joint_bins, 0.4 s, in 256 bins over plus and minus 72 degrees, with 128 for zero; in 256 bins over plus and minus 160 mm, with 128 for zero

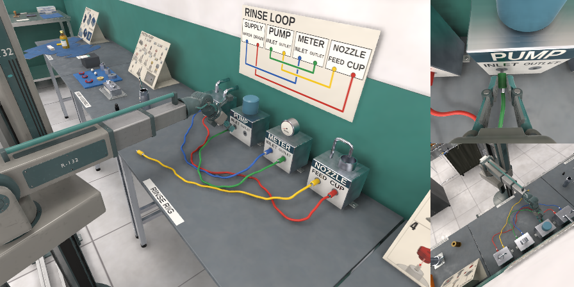R joints -82 88 127 126 -7 -48 12, 184 850 67, 18 63 -76, 96 -28 -1, 16. Torso joints 619. Base. Camera 800 -63 726, -50 66 -56, 79 61 0

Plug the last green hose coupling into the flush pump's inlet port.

128 128 131 131 128 128 128 0 128 128 128 128
